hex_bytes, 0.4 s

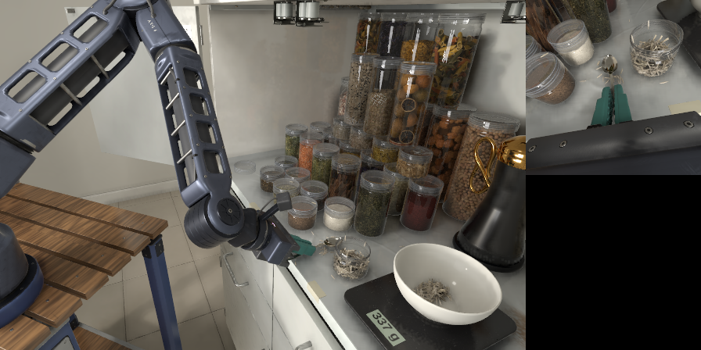R 90 436 513, 77 55 33, 40 0 -92, 6. Camera 453, 0 46 89, 100 0 0

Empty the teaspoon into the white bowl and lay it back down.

800800800800800800CCE
